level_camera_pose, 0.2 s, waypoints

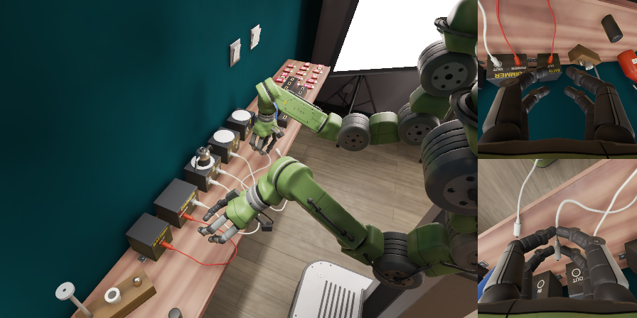R 106 703 819, 0 100 0, -78 0 -63, 0, tips 18 -8 144, 18 5 143, -18 11 145, -18 -11 145. L -62 600 393, -71 70 -3, -19 -23 -96, 26, tips 19 21 146, 18 -21 147, -18 -21 146, -18 20 147. Base. Camera 766, 1 68 74, 100 -2 0
R527676455500600500422500437000t500500500i500500500m500500500r500500500 L484650348429570497481477404026t500500500i500500500m500500500r500500500 B500500500

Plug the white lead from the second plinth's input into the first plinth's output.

R525679457500600500448500414000t500520488i500472482m500465479r500534479 L485650348430571497481477404026t500501500i500499500r500501500
